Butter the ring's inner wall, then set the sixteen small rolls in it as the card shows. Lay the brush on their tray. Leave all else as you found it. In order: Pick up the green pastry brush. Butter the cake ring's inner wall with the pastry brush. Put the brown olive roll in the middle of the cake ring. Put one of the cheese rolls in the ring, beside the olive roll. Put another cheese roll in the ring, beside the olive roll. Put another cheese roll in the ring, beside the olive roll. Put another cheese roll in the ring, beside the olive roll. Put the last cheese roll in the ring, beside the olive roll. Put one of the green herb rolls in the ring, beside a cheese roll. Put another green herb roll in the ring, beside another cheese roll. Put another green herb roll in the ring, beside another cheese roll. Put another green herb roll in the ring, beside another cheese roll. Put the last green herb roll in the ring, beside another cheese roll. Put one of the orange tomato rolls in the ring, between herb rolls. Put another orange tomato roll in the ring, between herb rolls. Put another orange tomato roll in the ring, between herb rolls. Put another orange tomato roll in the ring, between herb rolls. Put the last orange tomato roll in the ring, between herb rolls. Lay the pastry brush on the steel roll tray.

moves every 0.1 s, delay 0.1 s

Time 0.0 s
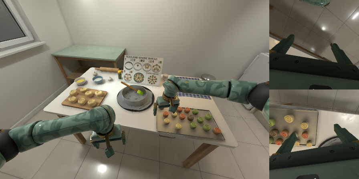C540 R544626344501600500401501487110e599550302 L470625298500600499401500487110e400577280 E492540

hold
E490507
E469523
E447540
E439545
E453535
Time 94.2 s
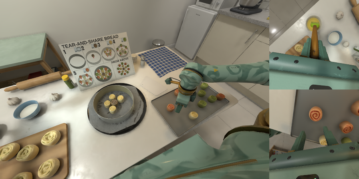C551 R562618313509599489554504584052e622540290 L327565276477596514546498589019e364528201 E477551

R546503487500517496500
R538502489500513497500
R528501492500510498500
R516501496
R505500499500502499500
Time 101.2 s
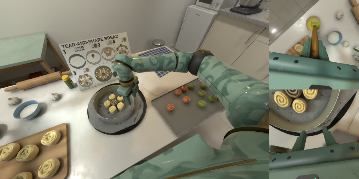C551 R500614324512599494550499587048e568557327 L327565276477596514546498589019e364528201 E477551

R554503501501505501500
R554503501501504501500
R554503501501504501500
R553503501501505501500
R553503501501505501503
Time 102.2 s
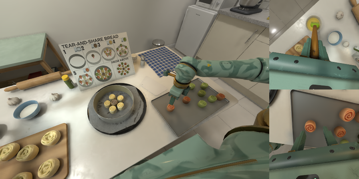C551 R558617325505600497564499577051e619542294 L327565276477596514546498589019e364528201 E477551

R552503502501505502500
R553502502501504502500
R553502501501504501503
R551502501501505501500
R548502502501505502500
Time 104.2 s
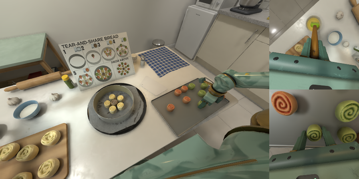C551 R600633326500600500574500567041e627531277 L327564276477596514546498589019e364528201 E477551

R500499500500500500497
hold
R500496500
R501480500
R499462500500500500497
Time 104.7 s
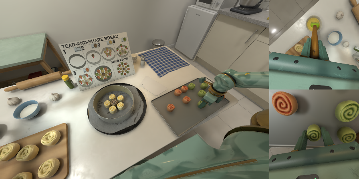C551 R600631326500600500574500567039e628530275 L327564276477596514546498589019e364528201 E477551

R492454499500498500496
R482455499500496500509e502492488
R467469499500494500497e500502501
R454484499500492500500
R447495499499490500500
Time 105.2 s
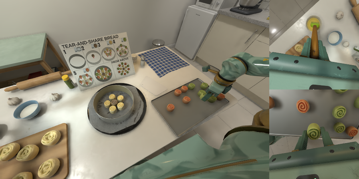C551 R590611326501600501569499572037e628528274 L327565276477596514546498589019e364528202 E477551

R445499499499489500496
R445500499500490501509
R445501499500490501497
R445501498500489500509
R444501499500489500500
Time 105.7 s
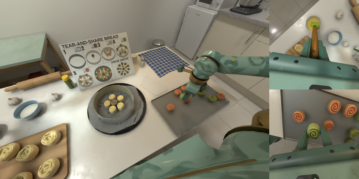C551 R560611326500600500554500584035e620541294 L327565276477596514546498589019e364528201 E477551

R444500499500490500500
R445500499500490501500e461523539
R445501499500490501500
R445501499500490500500
R445501499501489500500
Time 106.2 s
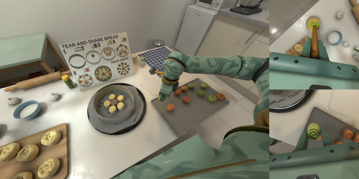C551 R529612326500600500537500593035e597554315 L327565276477596514546498589019e364528201 E477551

R445500499501489501500
R445500499500490501500
R445500499500490501500
R445500499500490501500
R445501499500490501500
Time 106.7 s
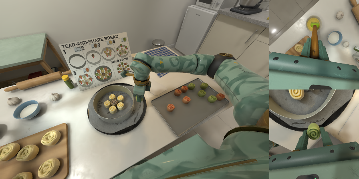C551 R499612326501600500518500598035e568558327 L327565276477596514546498589019e364528201 E477551

R445501499501489501500
R445500499501489501500
R445500499500490501500
R446501499500490501500
R448501499500490501500
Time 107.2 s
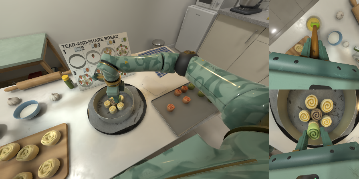C551 R469613326501600500498500600035e538557327 L327565276477596514546498589019e364528201 E477551

R451500500501491501500e452498486
R461500500501493501500
R473501500500495501500
R486500501500497501500
hold
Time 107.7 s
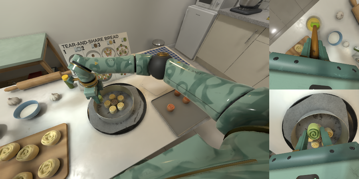C551 R448613326501600500484500599035e519555321 L327565276477596514546498589019e364528201 E477551

hold
R501500500
R501501500
R502508500
R502516501500500501500
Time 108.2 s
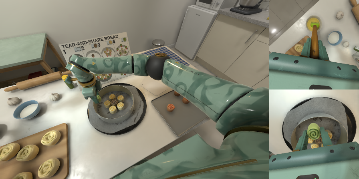C551 R448614326500600500484500599035e520556321 L327565276477596514546498589019e364528201 E477551

R499523500
R496525499
R496525499
R499523500
R501520500
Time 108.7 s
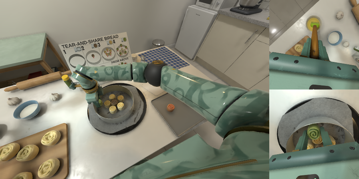C551 R447627326500600500484500599035e518563318 L327565276477596514546498589019e364528201 E477551

R500515500
R500510499
R500507500500500500510
hold
R501503500
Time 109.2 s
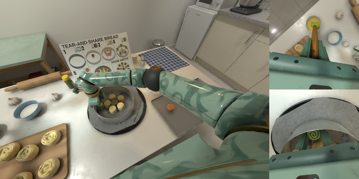C551 R447634326500600500484500599045e517566316 L327565276477596514546498589019e364528202 E477551

hold
R501496499
R501480500
R501463500e504483509
R502454500e505478511
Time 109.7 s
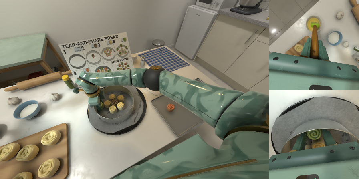C551 R447628326500600500484500599045e518562318 L327565276477596514546498589019e364528201 E477551

R507454501e508476512
R519463504500501500500e520481515
R533476507500502500500e532489517
R544490509499503499500
R551498511499504499500
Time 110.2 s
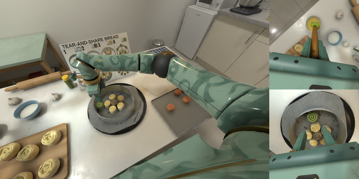C551 R457610328499600501486499599045e532554326 L327565276477596514546498589019e364528201 E477551

R554503512499504500500
R554504512500504500500
R554504511500505499500
R554504511499505499503e551502498
R554503512499504499500e551502495
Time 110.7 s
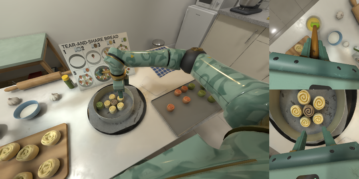C551 R485611334499600501494499600045e561555329 L327565276477596514546498589019e364528201 E477551

R555504512500504499500
R554504512500504499500
R554503512500504500500
R554503511499504500500
R553503511499504499500
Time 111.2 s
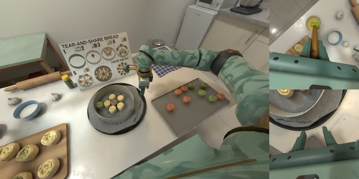C551 R515613340499600500502500600048e587553321 L327564276477596514546498589019e364528201 E477551

R553504511500504499500
R553504512500504500500
R553503512500504500500
R553503512500505499500
R553503512500505499500
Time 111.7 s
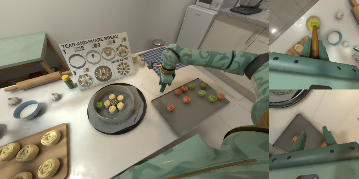C551 R544615346499600500510500600048e607548309 L327564276477596514546498589019e364528201 E477551

R553503511500504500503
R553503511500504500500
R553503511500504500500
R553503512500504500500
R553504512500504500500
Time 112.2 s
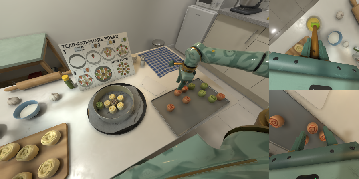C551 R570617352499600500517501599051e616544299 L327564276477596514546498589019e364528201 E477551

R553504512500504499500
R553503512501504499500
R552503511501505500500
R552503511500505500500
R548503511500504500500
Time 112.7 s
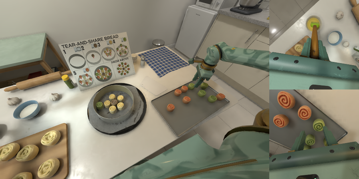C551 R601619358499600500526500597051e620541293 L327564276477596514546498589019e364528201 E477551

R542502510500503499503
R534501507501502499500
R526501505501502500500
R514501503
hold
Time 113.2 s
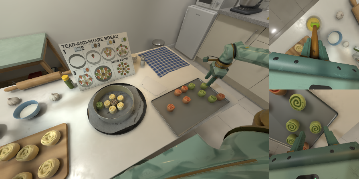C551 R621620362499600500530500595054e620542294 L327564276477596514546498589019e364528201 E477551

R500500500500500499500
hold
hold
hold
R499515498
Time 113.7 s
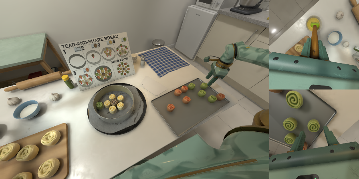C551 R621620363500600500530500595054e619542294 L327564276477596514546498589019e364528201 E477551

R499529497500500500497
R499530498
R500522499500500500497
R500512499
R500504500501500500497
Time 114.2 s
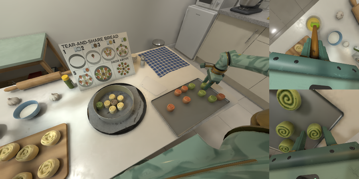C551 R621632362500600499530501595048e617547297 L327564276477596514546498589019e364528201 E477551

hold
R500499499500500500497
hold
R500499500500500500497
hold
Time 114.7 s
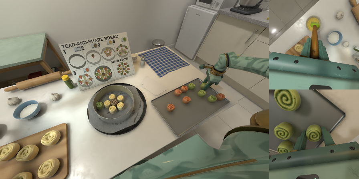C551 R620633362500600500530500595041e617546297 L327564276477596514546498589019e364528201 E477551

R500496500
R501480499
R500462499500500500497
R493453497500498500496
R483455494500495500500
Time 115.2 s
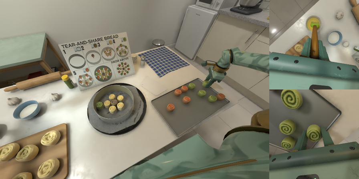C551 R620622362500600500530500595038e620541293 L327564276477596514546498589019e364528201 E477551

R469468489500490500500
R457483484499486500500
R450494482499484500500
R448499481500483500500
R447501480500483501500
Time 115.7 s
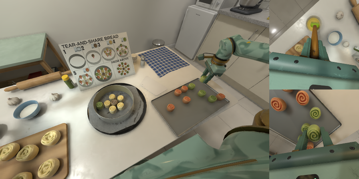C551 R600610355501600500508500600036e623537289 L327564276477596514546498589019e364528201 E477551

R447501480499483501500
R447501480499483500500
R447501481500483500500
R447501481500483501500e490507517
R447501481499483501500e485510521
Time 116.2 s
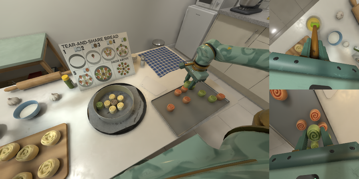C551 R571611345501600501476500597036e619541295 L327564276477596514546498589019e364528201 E477551

R447500481500483500500e483511523
R448501480499483500500e479514525
R448500481500483501500
R449501481500484501500
R449500481500484500500
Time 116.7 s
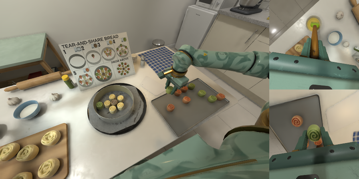C551 R542612335500600500446500584036e607548309 L327565276477596514546498589019e364528201 E477551

R448500481500483500500
R448500481500483500500
R448500481500484500500
R448500481500484501500
R449501481499483501500
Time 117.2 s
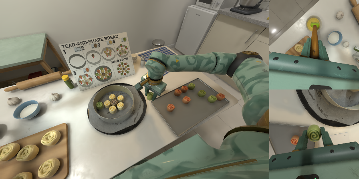C551 R513612326501600501423500564036e583554323 L327565276477596514546498589019e364528201 E477551

R449501481499483500500
R448500481500483500500
R448500481500483501500
R449500481500484501500
R452500482500485501500e449502498
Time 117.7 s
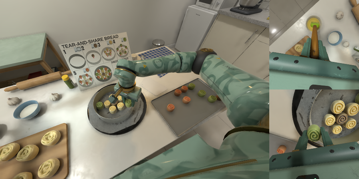C551 R485613316501600500407501536036e553555329 L327565276477596514546498589019e364528201 E477551

R455500484500486501500e455502495
R464500487500488501500e464501494
R475500490500491501500
R487500495
R496499499500499501500
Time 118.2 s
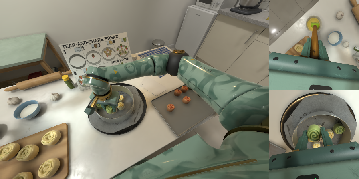C551 R466613309501600500401501515036e535556327 L327565276477596514546498589019e364528201 E477551

hold
hold
R500509499
R499518498
R499523496
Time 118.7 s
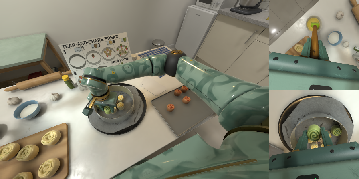C551 R465616309500600500401500515036e535558326 L327565276477596514546498589019e364528201 E477551

R500525496
R500525496
R499523498
R500520499
R500515499
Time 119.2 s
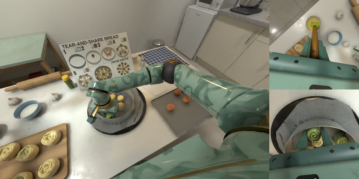C551 R464628307500600500401500515036e534564324 L327565276477596514546498589019e364528201 E477551

R500510500
R500507500500500501509
hold
hold
hold
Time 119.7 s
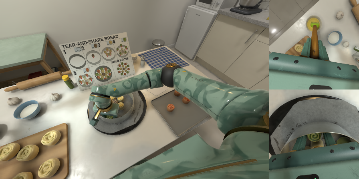C551 R464634307499600500401500515045e534567323 L327565276477596514546498589019e364528201 E477551

R501497499
R501481499e500493504
R501463500e501482508
R502454500500501500500e500475509
R507454501501502499500e504474509
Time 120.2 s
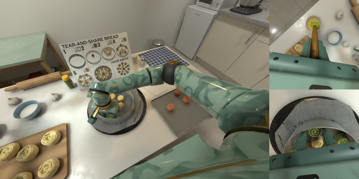C551 R465623307499600500401499515045e535560325 L327565276477596514546498589019e364528201 E477551

R520464503501507500500
R533477506500512501500
R543491508500515501500 L501499500
R549500509500518501500
R551504509500519501500
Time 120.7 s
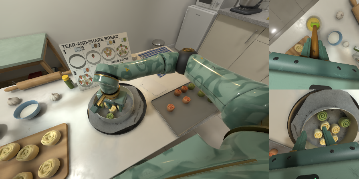C551 R480610310497600501406497534045e554556329 L327565276477596514546498589019e364528201 E477551

R552504509500519501500e556506493
R553504509500519501500e558505489
R553504510500519501503e558502484
R552504510500519501500
R552504509500519501500
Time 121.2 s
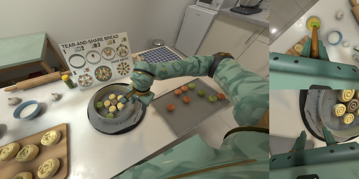C551 R508611315495600503424494564048e585557321 L327565276477596514546498589019e364528201 E477551

R552504509499519501500
R551504509499518501500
R551504509500518502500
R551504509500519502500
R551503509499519502500
